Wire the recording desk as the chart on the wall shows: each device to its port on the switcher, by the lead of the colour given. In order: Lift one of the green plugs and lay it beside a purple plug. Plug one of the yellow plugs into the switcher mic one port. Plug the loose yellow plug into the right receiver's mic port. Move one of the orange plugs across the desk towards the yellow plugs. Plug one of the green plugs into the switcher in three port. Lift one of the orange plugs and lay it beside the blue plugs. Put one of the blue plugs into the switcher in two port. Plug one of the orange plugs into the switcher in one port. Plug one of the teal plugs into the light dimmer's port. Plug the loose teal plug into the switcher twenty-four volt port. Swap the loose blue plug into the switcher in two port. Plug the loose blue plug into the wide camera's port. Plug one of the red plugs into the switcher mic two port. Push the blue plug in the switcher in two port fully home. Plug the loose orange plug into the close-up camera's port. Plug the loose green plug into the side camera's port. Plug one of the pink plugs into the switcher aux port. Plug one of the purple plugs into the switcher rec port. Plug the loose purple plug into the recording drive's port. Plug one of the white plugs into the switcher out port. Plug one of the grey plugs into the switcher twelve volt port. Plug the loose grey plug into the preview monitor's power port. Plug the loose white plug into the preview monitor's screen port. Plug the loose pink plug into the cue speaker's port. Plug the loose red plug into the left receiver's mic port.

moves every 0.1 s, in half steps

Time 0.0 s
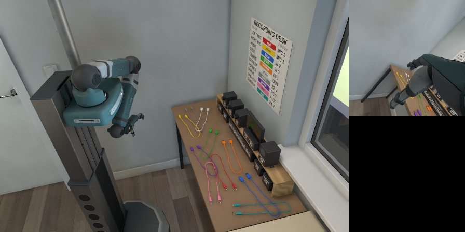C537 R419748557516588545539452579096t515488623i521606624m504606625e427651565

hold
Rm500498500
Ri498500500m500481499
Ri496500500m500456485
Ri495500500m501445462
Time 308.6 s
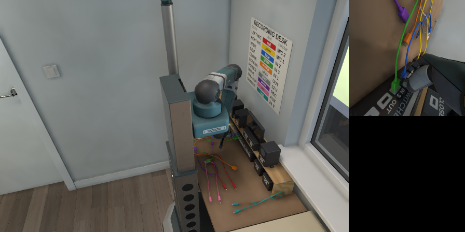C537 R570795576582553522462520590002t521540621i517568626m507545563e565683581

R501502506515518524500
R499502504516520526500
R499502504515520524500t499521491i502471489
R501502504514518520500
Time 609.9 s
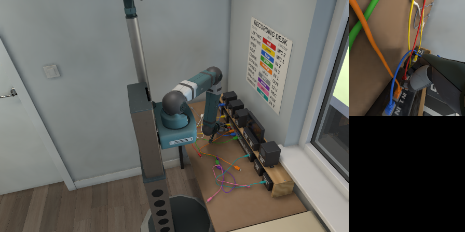C537 R564796593587548516479506598000t516537624i516558625m506545562e536678569

hold
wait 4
R505500503
R507500504498500500500
hold
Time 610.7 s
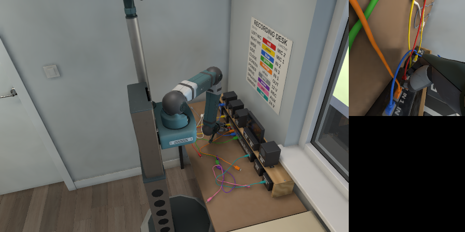C537 R564796593587548515479507597000t516536624i516558625m506545562e536678569

hold
hold
hold
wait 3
R503498503t502522491i505476488
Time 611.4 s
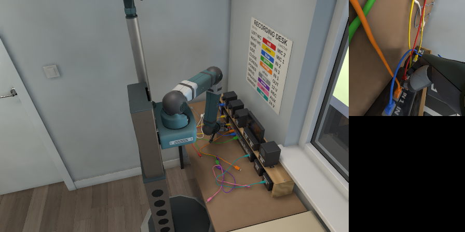C537 R564796593587548515479507597000t516536624i516558625m506545562e536678569

R505498503498500498500t502524490i505474487
R509500504492494490500t502525490i505474487
R514502503486490480500
R516500504483488476500
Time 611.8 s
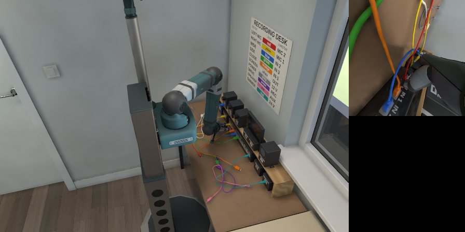C537 R565796593590541517475516595000t516537624i517558625m506545562e536679569

R520500504481488475500
R523500505481488475500
R525502506483488476500t502525488i504474488
R521500507489492483500
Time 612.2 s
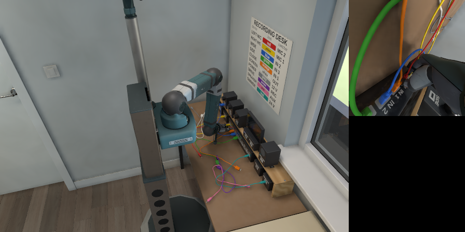C537 R567796593594529520470533590000t517540623i516560625m506545562e536680569

R519498508497498495500
R512498509508506508500
R506498508518512519500
R500498508521514523500
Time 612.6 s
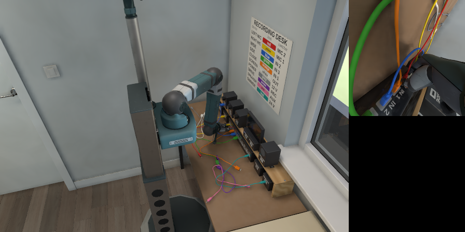C537 R567796593592535518473524593000t516541622i516561626m506545562e536679569

R498498508521514525500
R499498506519514523500
R501498504518514520500
R501498504
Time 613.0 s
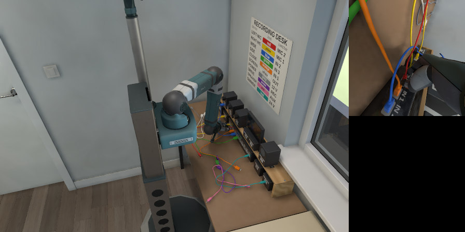C537 R566796594587547514479508598000t514539623i517559625m506545562e537678569

R501500504505502503500
R499500504502500500500
hold
R502500502
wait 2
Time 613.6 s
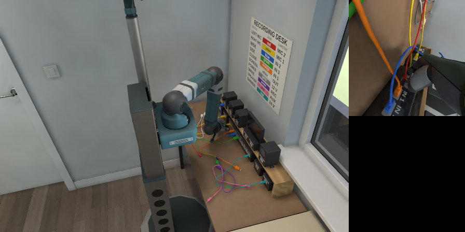C537 R566796594587547514480507598000t514538623i517559625m506545562e536678569

Rt502513496i502486495
Rt500501500i500499500
Rt500498500i500502500
hold
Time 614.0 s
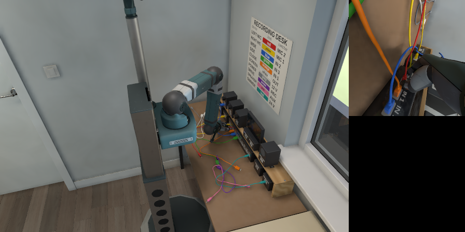C537 R566796594587547514480507598001t514536623i517560626m506545562e536678569

hold
hold
R500496502
R496488501i500502500
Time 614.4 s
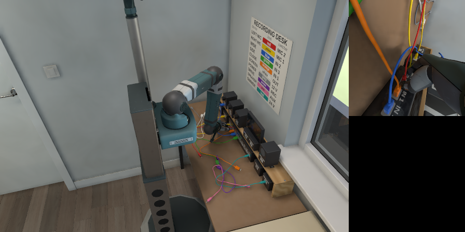C537 R566795594587548515480507598002t514535623i517560625m506545562e536678569

R492478492t500499500i499504500
R484468478
R485470474
R491484484t501498500i500499500m500499504
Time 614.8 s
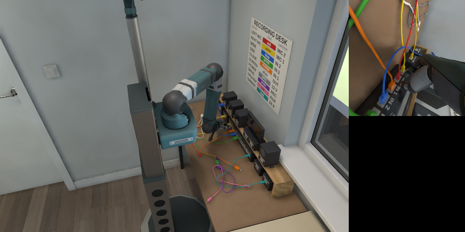C537 R563790590587548515480507598005t514535623i516563625m506545563e536673569

Rt501497501i500499500
Rm500499508
Rt500498501i499500500m500500505
Rm500500503
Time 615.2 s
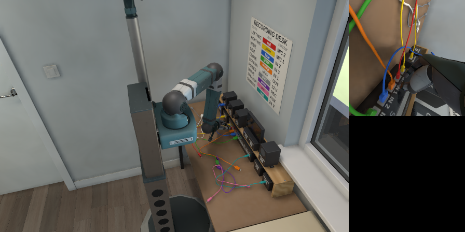C537 R563790590587547515480507598007t515532624i516563625m506544570e536672569

R502500500500500500500t500499500m500500502
Rm500500502
Rm500500502
Rm500500502
Rm500500502
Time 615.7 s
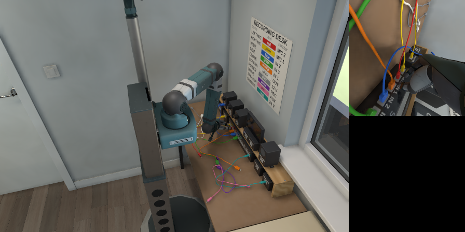C537 R563790590587547514480507598008t515531624i515563625m506543572e537672569

R492496490498500502500t501502500i501498500m500500502
R481488475491498502500t501509498i501491498m500500499
R469480458483496502500t501503499i501496499m500500501
R461474444477494503500t501510497i501491497m500500498
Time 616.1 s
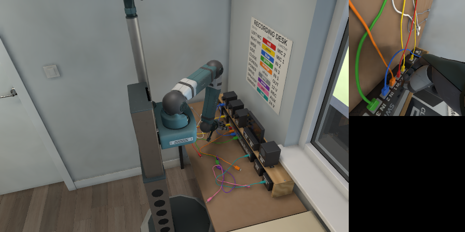C537 R558787584586550512477515596000t516536623i516557624m507543573e536668569

R468474435472496506500t500499500i500501500m500500501
R486482433470498507500t500505499i500496499m500500498
R507496442472502508500t500507498i501492498m500500497
R527512455476506507500i501492498
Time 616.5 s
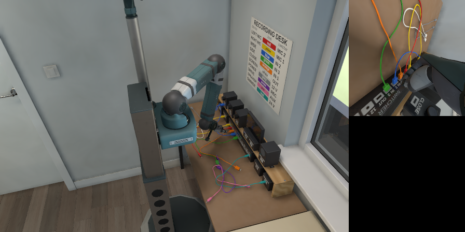C537 R556784571583556502476533591000t516541622i517552623m507544571e538659565

R535520473485506505500t499492502i498508502m500500502
R533522491493506503500m500500502
R523516499498504502500i499508502m500500502
Rt500497501m500500502
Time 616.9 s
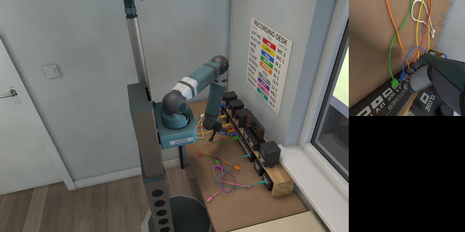C537 R562788569582557497478537590003t515534624i516560625m507544572e542659561

hold
R500500500
hold
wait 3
R503516495500502500500
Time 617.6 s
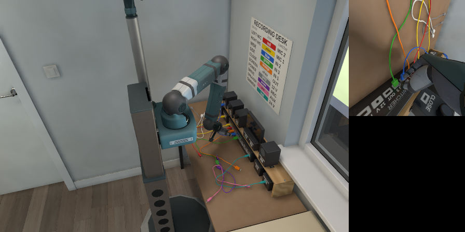C537 R562789569582557496478537590005t515533624i516561625m507543574e543659561

R508532492
R510532492500504500500
R508522494
R503516495500502500500
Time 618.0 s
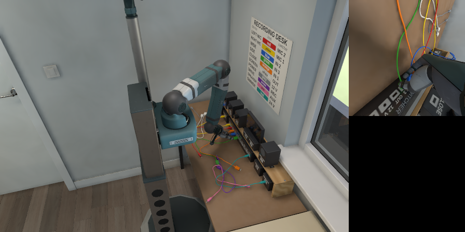C537 R564795567582557494480537591005t515533624i516561625m507543574e544665561

R503514495500502500500
hold
hold
R500500500
Rt500502500i500498500
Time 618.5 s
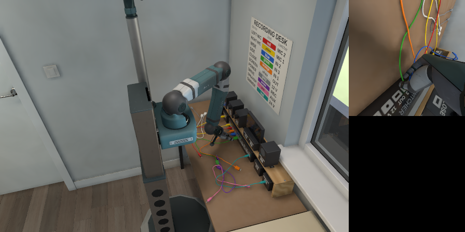C537 R564796567582557494481537591005t515533624i516561625m507543574e545667560

Rt501508498i501492498m500500498
Rt500503499i500497499m499500500
Rt501509497i501492497m500500498
Rt500501500i500500501m500500501
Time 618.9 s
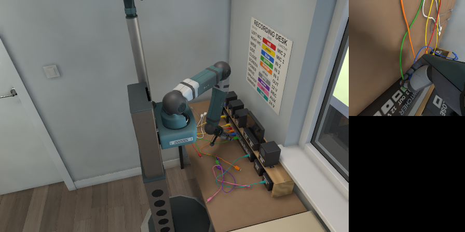C537 R564796567582557494481537591000t515538623i516555624m506543573e545667560

Rt501506498i501494498m500500498
Rt501512496i502488496m500500497
Rt501513496i502488495
Rt501511496i502489496m500500497
Rt501510497i502491497m500500497
Rt501508498i501493498m500500497
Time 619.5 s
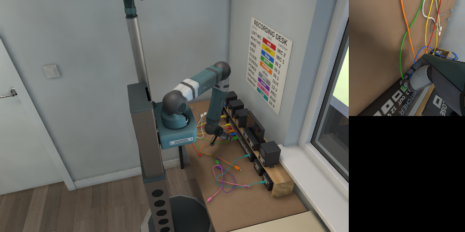C537 R564796567582557494481537591000t516539623i517555625m506544568e545667560

Rt501506498i501494498m500500497
Rt500505499i500496499m500500497
R502500500t500502499i500498499
R506500501t500501500i500499500m500501500
R507500504m500500502
R507500506t500500501i500500501m500500503
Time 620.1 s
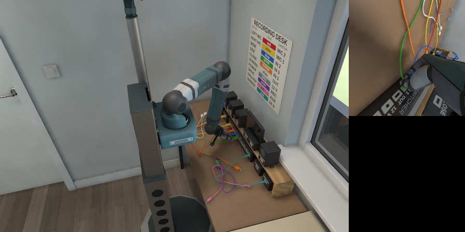C537 R565796567582557494481537591000t516538624i516555625m507544566e545667560

R504500509t499500500m500499503
R504500509m500500503
R504500509t499501500m500500503
R506500508m500500503
